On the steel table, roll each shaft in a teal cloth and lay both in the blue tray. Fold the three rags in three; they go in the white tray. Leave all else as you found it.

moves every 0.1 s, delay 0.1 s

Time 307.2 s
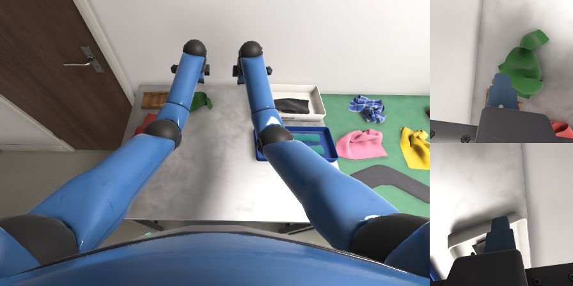C560 R528656418499591541500459591000e545618316 L482657419499591541500541409000e467613318 E500560

B501508500
hold
hold
hold
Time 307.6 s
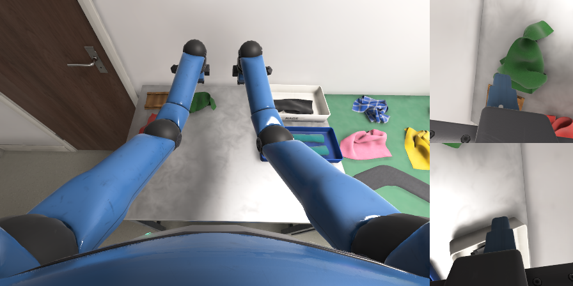C561 R528656418499591541500459591000e542618316 L482657419499591541500541409000e464613318 E500560

hold
hold
hold
hold
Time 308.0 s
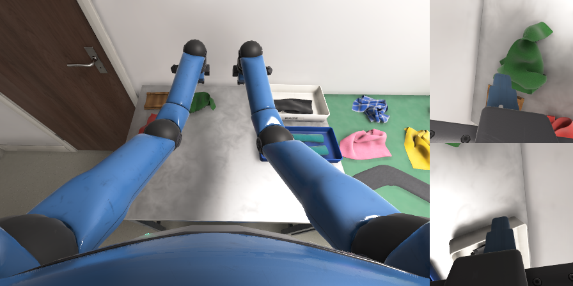C560 R528656418499591541500459591000e542618317 L482656419499591541500541409000e464613318 E500560

hold
hold
R501500490500504503500 L491501491499503501514
R500502481500508505514 L480503483497507503512
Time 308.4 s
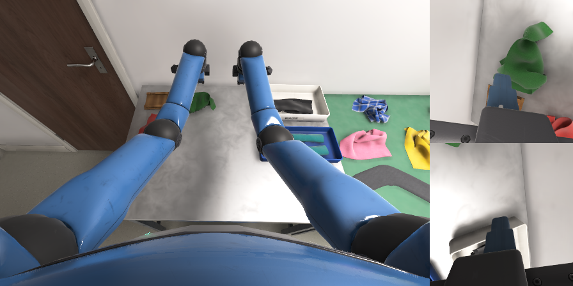C560 R528657418499591541500459591000e541618317 L482656419499591541500541409000e464613318 E500560

R500503475501511507507 L473504477496510504500
R500502471501512508500 L470504474495511504520
R502503468500513509500 L469506471494512504500
R502504467500514510506 L467506470494513505515
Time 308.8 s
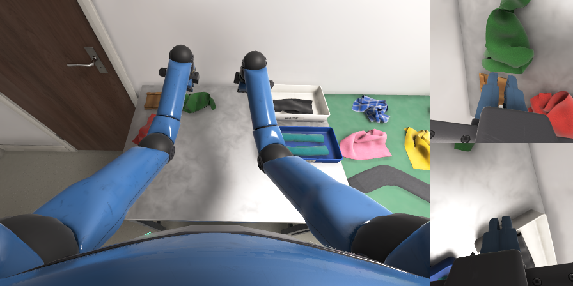C560 R528658406496590542521459589004e544628308 L470659408500594535482534408012e458622312 E500560

R502505467500515511500 L466507470494513505500
R502504468499514511500 L466508471494513504508
R501504470499513510500 L467508474494512503500
R501504473499513510503 L469508477494511503505
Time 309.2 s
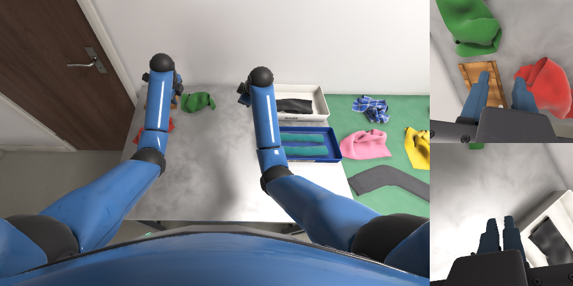C560 R529659391490589544546465582010e546639295 L454662395500596527462525411033e451631305 E500560

R501505475499513510500 L469510478494511503500
R502505476499513510500 L469512478493511503506
R502505477498512510500 L469513478493511502500
R501505478498512510504 L469514479494511502506
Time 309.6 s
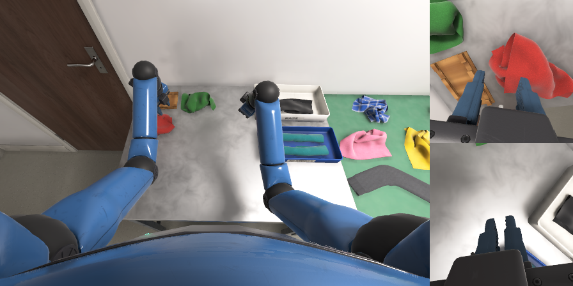C560 R530662380485588545566475571013e548645284 L441667385500599517446514417044e445635300 E500560

R501504478498512510500 L470515480494511502500
R501504478498511510500 L472515481494510501500
R501505478498511510500 L475516484495509501500
R501505478498512510505 L478517486495508501500
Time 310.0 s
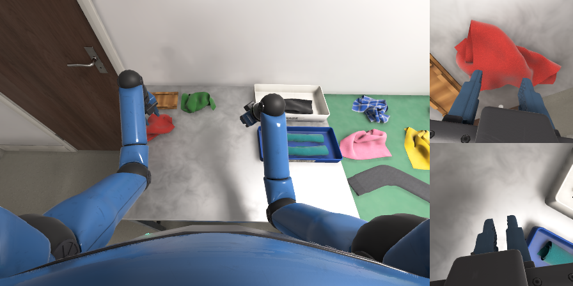C560 R530664370480587545581489558017e550649274 L428673377500600509433506426050e439637296 E500560

R501504478498512511500 L483518489495507501500
R501504478498512511504 L487519491496506500500
R500504479498511511500 L490520493497505500500
R500503481498510510500 L492519495498503500500
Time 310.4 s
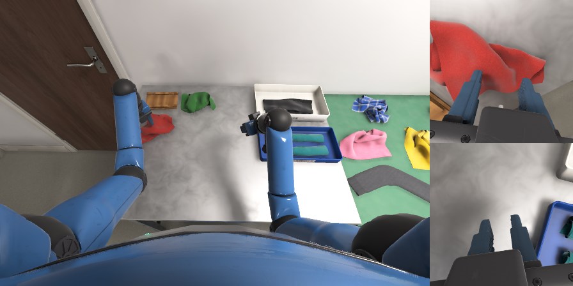C560 R531666360474584547591505541026e552652263 L421682372500600502426501433050e436638294 E500560

R500501489 L496511497499502500500
R500500497
R500500500499500500500
hold
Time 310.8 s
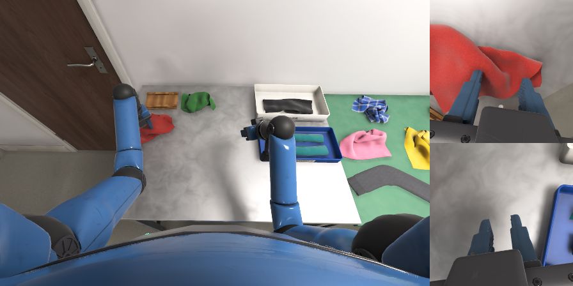C560 R531666356472583548593512535026e553653257 L419686371500600500424500435050e436639294 E500560

hold
hold
hold
R499500499 L500500500
hold
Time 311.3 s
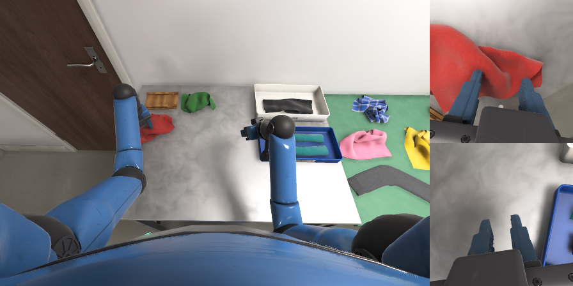C560 R531666356472584547593512535026e553653257 L419686371500600500424500435050e436639293 E500560

R499501500
hold
hold
hold
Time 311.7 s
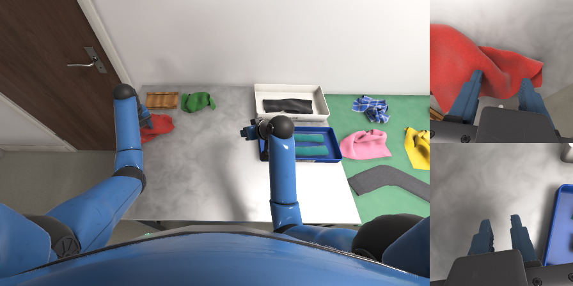C560 R530667356472584547593512535026e553653257 L419686371500600500424500435050e436639293 E500560

L500508500
L500517500500500501500
R500499500 L500521499
L499519499
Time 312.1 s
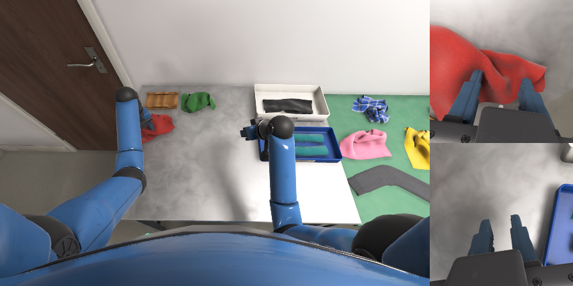C560 R531667356472584547593512535026e553653257 L419691371499600500424500435050e436639293 E500560

L499513500500499500500
L500508500
L500505500500500500500
L500503499
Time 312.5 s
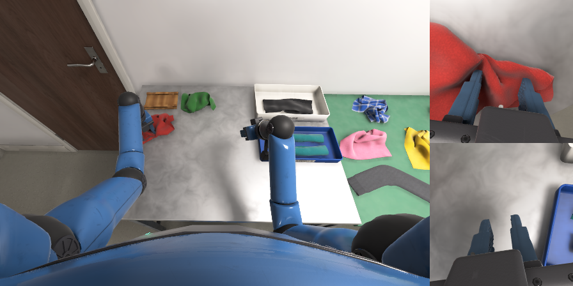C560 R531666356472584547593512535026e553653257 L419696371500600500424500435050e436639293 E500560

hold
L500502500500500500490
L500502500500500500490
L500501500500500500490
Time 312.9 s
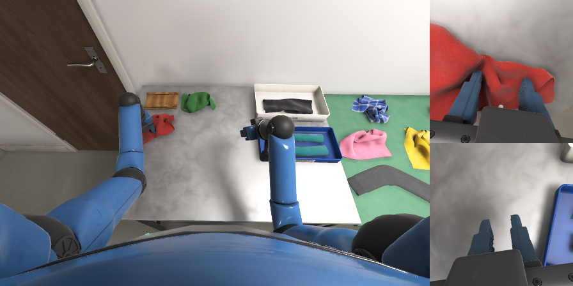C560 R530666356472584547593512535026e553653257 L419697371500600500424500435050e436639293 E500560

R500500500
hold
hold
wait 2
L500501499500500500490
